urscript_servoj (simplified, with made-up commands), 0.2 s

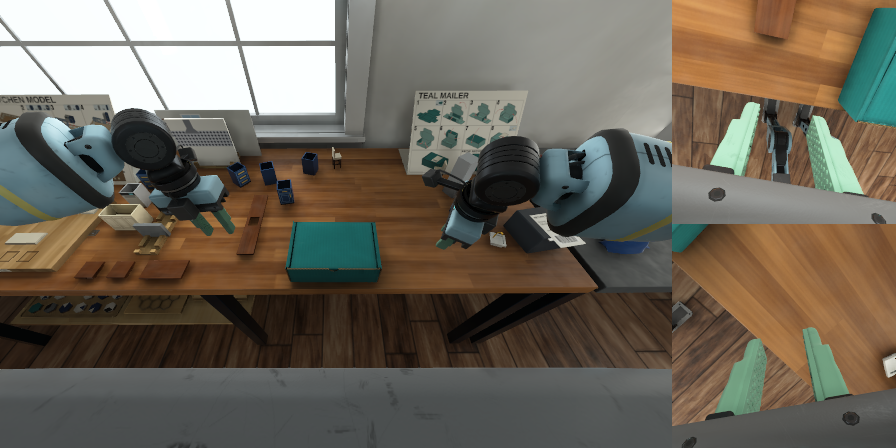R joints 112 54 -94 121 77 -84 6, 458 -239 969, 21 -3 -98, 86 -47 20, 32. L joints 108 55 -85 109 93 -87 54, 469 254 984, 0 -12 -99, 1 -99 12, 40. Torso joints 451. Base. Head 0 50. Camera 164 0 1361, 64 0 -77, 0 -100 0
right: servoj([1.9577, 0.9417, -1.6407, 2.1160, 1.3438, -1.4688, 0.1128])
right: rq_move(182)
left: servoj([1.8792, 0.9652, -1.4839, 1.9039, 1.6212, -1.5175, 0.9434])
left: rq_move(162)
set_torso([0.451])
set_base([0.000, 0.000, 0.0000])
set_head([-0.0003, 0.8727])

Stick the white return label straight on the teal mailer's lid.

right: servoj([1.9568, 1.1083, -1.6656, 2.1788, 1.2514, -1.3989, -0.0523])
right: rq_move(183)
left: servoj([1.9134, 1.0641, -1.5049, 2.0646, 1.6019, -1.5861, 1.0088])
set_torso([0.450])
